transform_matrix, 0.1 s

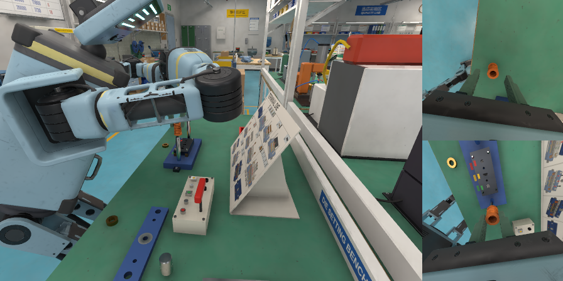R 356 -71 176, 1 1 -100, 86 -50 0, 27. L 431 257 76, 0 0 -100, 87 -49 0, 55. Base. Camera 178 -802 449, 35 84 -42, 92 -39 0
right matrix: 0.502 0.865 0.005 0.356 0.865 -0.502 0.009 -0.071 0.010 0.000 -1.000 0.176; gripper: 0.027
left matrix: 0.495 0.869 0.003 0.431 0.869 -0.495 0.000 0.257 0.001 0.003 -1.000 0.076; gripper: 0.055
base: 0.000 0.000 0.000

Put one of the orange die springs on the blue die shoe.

right matrix: 0.501 0.865 0.004 0.355 0.865 -0.501 0.009 -0.072 0.010 -0.001 -1.000 0.175; gripper: 0.017
